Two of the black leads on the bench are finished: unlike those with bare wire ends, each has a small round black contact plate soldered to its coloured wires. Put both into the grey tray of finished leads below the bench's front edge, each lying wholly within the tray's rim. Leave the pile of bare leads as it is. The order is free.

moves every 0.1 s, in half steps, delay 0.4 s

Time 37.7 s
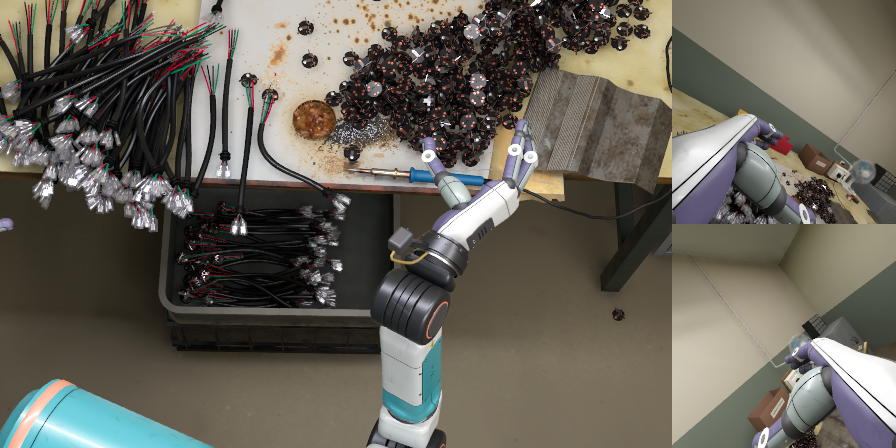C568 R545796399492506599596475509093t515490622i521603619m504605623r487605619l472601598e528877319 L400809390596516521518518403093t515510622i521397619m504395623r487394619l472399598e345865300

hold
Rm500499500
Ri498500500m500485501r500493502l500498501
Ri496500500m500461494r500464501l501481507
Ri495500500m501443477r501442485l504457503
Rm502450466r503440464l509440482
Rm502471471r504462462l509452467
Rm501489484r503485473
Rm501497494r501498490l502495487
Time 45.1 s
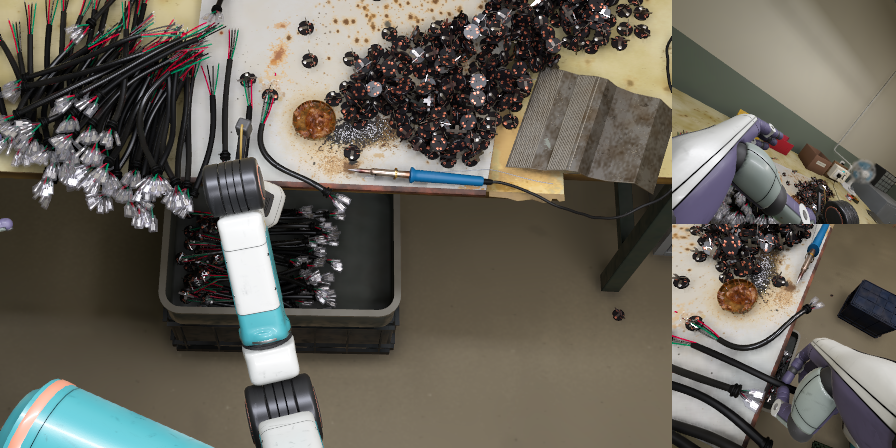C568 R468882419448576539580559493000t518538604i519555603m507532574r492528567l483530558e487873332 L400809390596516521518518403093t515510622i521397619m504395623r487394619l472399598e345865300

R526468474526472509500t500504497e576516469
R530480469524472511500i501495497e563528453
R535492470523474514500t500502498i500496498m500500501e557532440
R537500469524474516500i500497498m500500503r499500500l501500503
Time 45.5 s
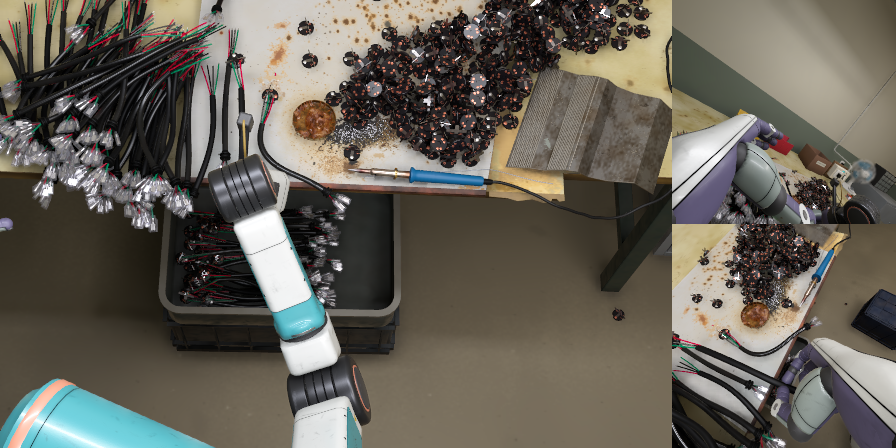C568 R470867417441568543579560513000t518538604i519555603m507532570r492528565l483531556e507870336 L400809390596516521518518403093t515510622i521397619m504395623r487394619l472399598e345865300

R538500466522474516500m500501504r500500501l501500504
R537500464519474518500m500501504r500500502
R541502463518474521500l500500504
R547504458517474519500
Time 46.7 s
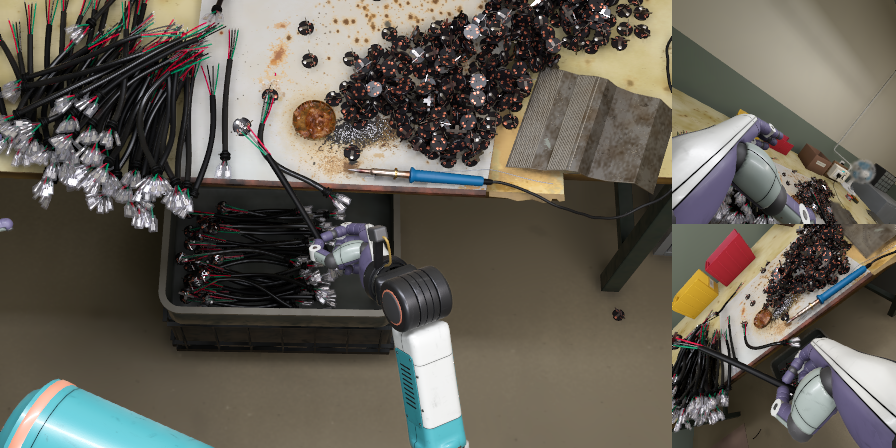C568 R499866390411541520542555572000t518538604i519556604m507533575r492529568l483531561e540879296 L400809390596516521518518403093t515510622i521397619m504395623r487394619l472399598e345865300

R541526489509490476500
R530518494507492482500
R514510496m500500501r499500500
R504502498
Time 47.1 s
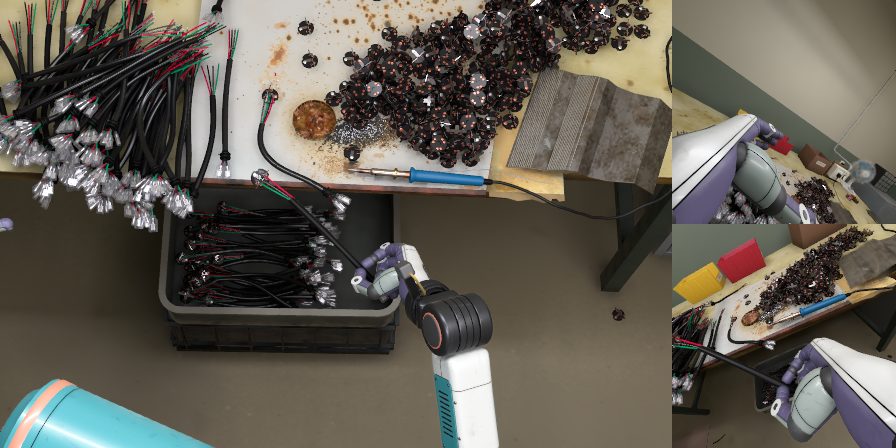C568 R514873383419558513541538583000t518538604i519556604m507533575r492529568l483531561e549875284 L400809390596516521518518403093t515510622i521397619m504395623r487394619l472399598e345865300

hold
R500498500
R500500500
R500502500
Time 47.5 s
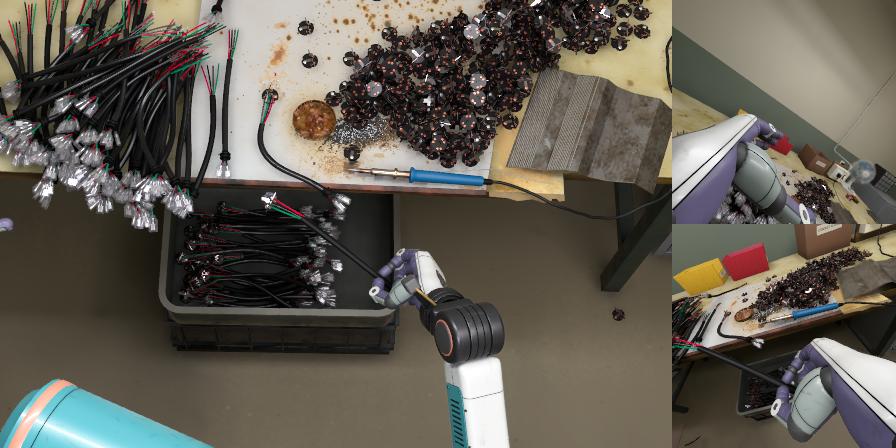C568 R519877382425565512540530586000t518538604i519556604m507533576r492529569l482531561e552873279 L400809390596516521518518403093t515510622i521397619m504395623r487394619l472399598e345865300

R500504500 L500498500
R500508500e503508501 Le497504508
R499514498e504514500 Le494508511
R499516498e504516500 L500498500e492510512
R500516500e504516500 Le493508514
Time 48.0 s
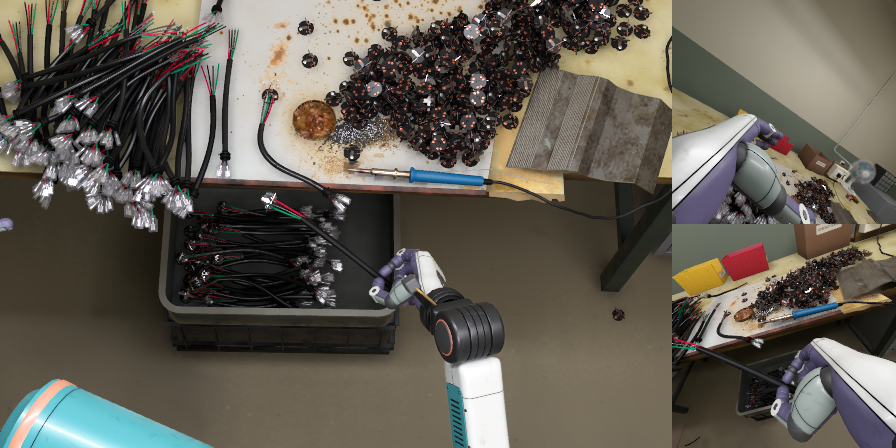C568 R519877382425565512540531586000t518538604i519556604m507533576r492529569l482531561e552873279 L400809390596516521518518403093t515510622i521397619m504395623r487394619l472399598e345865300

R500522500e504518500 Le493510514
R500526500e504522500 Le492512517
R500528500e504526500 Le489514520
R500530500e503530501 L501496497e488514523
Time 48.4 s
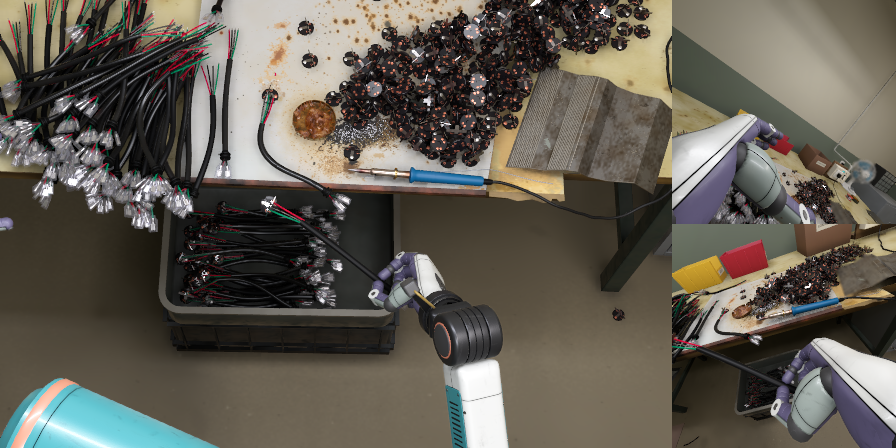C568 R519881382425565512540531586000t518538604i519556604m507533576r492529569l482531561e553876279 L400809390596516521518518403093t515510622i521397619m504395623r487394619l472399598e344867303

R500532500e503532501 Le489514524
R500534500500500500500e504532500 Le488516527
R500538500e504534500 Le488516527
R499540498e502536499 Le486516528
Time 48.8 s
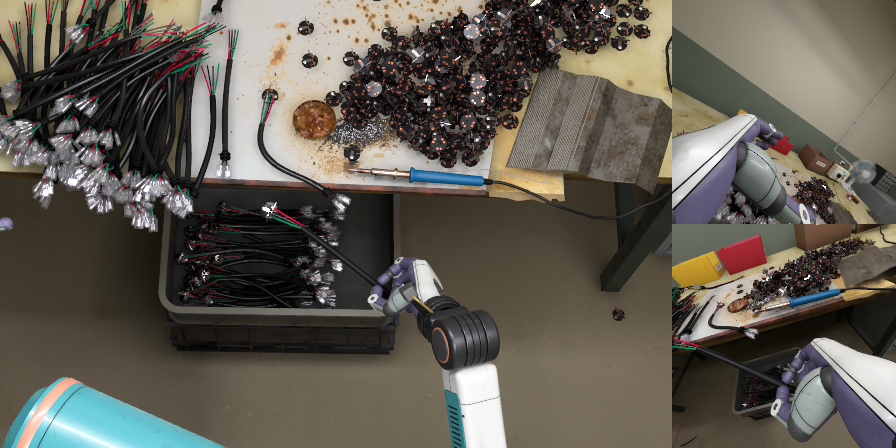C568 R519887382425565512540531586000t518538604i519556604m507533576r492529569l482531561e553880279 L400809390596516521518518403093t515510622i521397619m504395623r487394619l472399598e342869305

R501540497t499501499i501496498e502538499 Le487514530
R502542499e502538499 Le487514530
R500544500e502536499 Le487514530
R499544498e502536499 Le487512530
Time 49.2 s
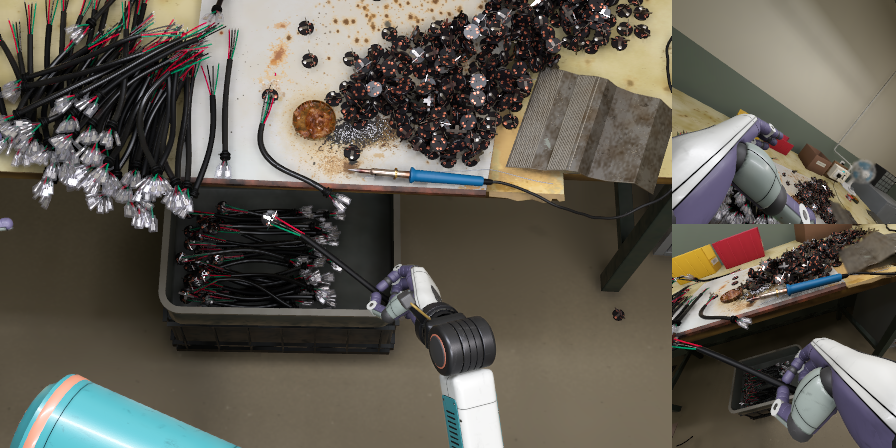C568 R519895382425565512540531586000t518538604i519556604m507533576r492529569l482531561e554887279 L400809390596516521518518403093t515510622i521397619m504395623r487394619l472399598e339873311

R499544498e502538499 Le487512530
R500544500500500500500e502538499 Le489512531
R500544500e500538500 Le489512531
R500544500e502538499 Le489510531
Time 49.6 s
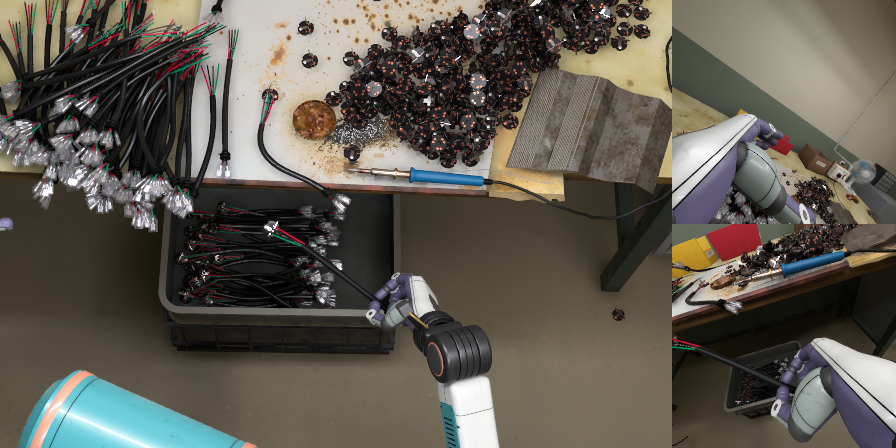C568 R519905382425565512540531586000t517538604i520556603m507533576r492529569l482531562e554896278 L400809390596516521518518403093t515510622i521397619m504395623r487394619l472399598e336876317

R500544500e502538499 Le489510531
R500544500e502538499 Le491508530
R499542498e501536497 Le491508530
R499540498e502536499 Le493508529
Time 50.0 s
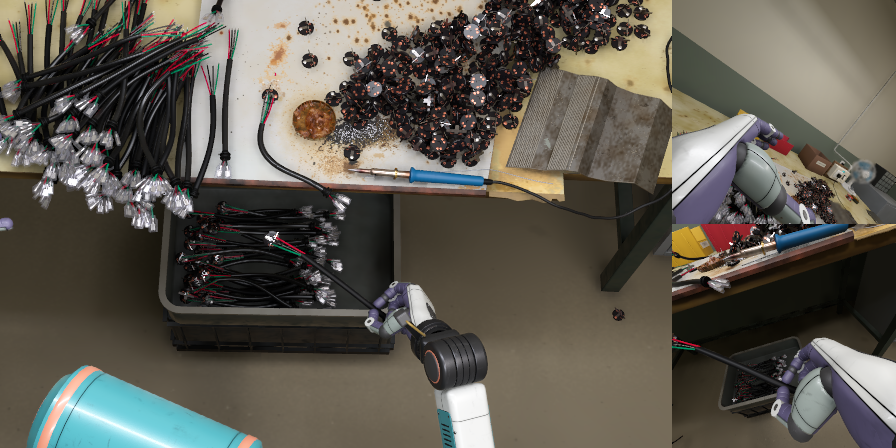C568 R519915382425565512540531586000t517537604i520556603m507533576r492529569l482531562e555904278 L400809390596516521518518403093t515510622i521397619m504395623r487394619l472399598e334878324

R500538500e502536499 Le493508529
R502534499e503534501 Le495508528
R500532500e503534501 L500500500e495508528
R500530500e503534501 Le495508528
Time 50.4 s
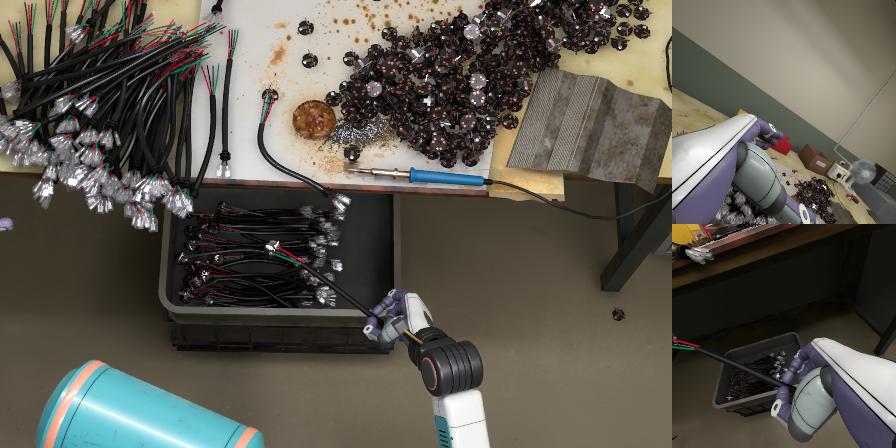C568 R519924382425565512540531586000t517537604i520556603m507533576r492529569l482531562e555912277 L400809390596516521518518403093t515510622i521397619m504395623r487394619l472399598e331880331

R500528500e503528501 Le498506525
R499526498e502522499 Le498506520
R500522500e501518497 Le498504516
R500520500e499516498 L500502500e499506513
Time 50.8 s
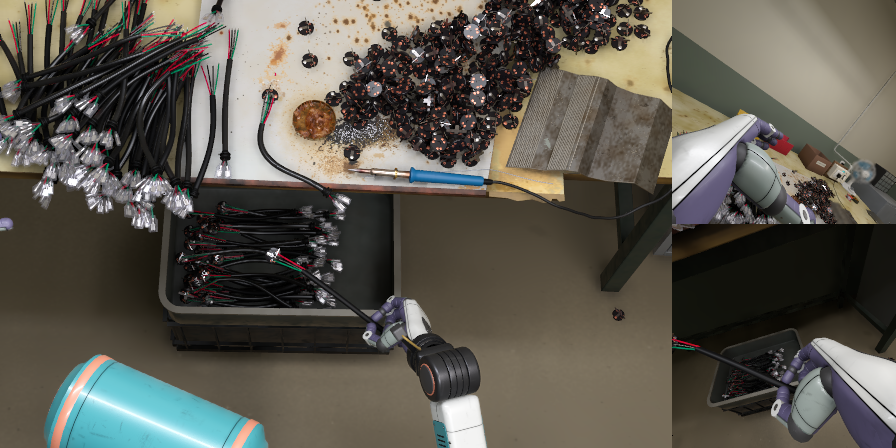C568 R519932382425565512540531586000t517537604i520556603m507533576r492529569l482531562e555920277 L400809390596516521518518403093t515510622i521397619m504395623r487394619l472399598e330882337

R500516500e499512498 Le500506511
R500514500e501510497 Le500504509
R502510499e501508497 L500502500
Re501504497
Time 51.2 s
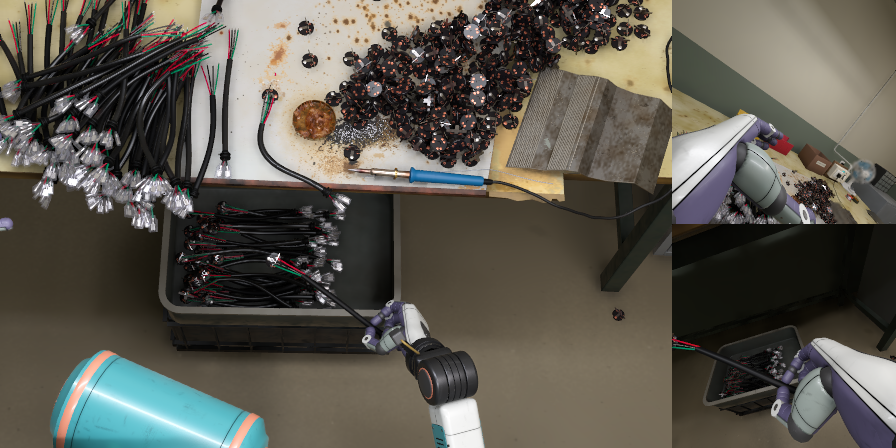C568 R519938382425565512540531586000t517537604i520556603m507533576r492529569l482531562e556926277 L400809390596516521518518403093t515510622i521397619m504395623r487394619l472399598e330883343

R499502498 L500500500
hold
hold
R500500500
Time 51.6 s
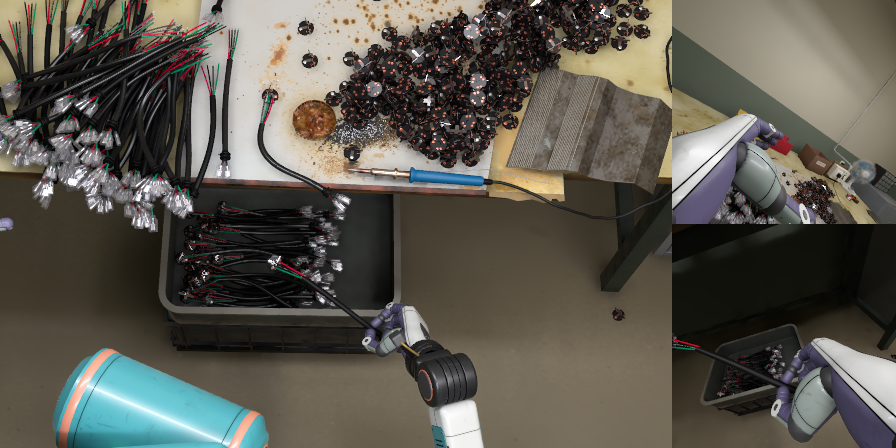C568 R519940382425565512540531586000t517537604i520556603m507533576r492529569l482531562e556927277 L400809390596516521518518403093t515510622i521397619m504395623r487394619l472399598e329883344

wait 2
R493512518503498501500
R483526542506496504500
R475540563509494507500
R470548576512492508500t500503498r500500499
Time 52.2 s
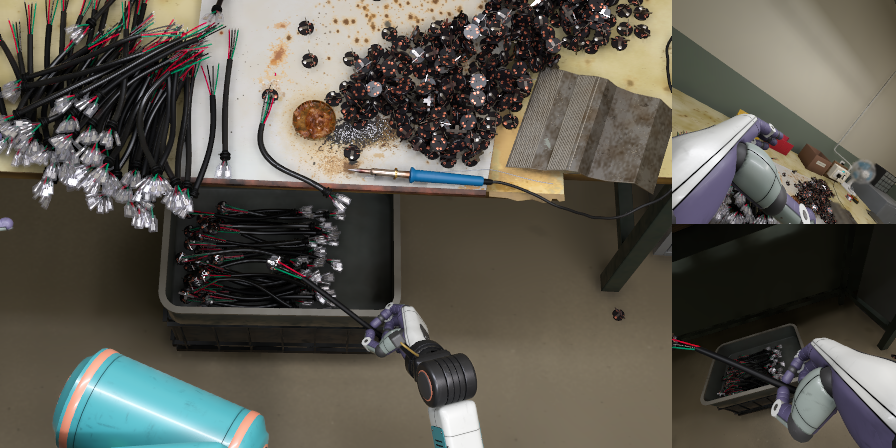C568 R519940382425565512540531586000t517537604i520556603m507533576r492529569l482531562e556927276 L400809390596516521518518403093t515510622i521397619m504395623r487394619l472399598e329883344

R466554587511490506500t500503497m500500499r500500498l501500500
R465554589511490506500t501504497i501495497m500500497r500500497l501500498
R465554589512490503500i501494497m500499496r500500496l501500497
R465556589512490503500t500505496i501494496m500499496r500500496
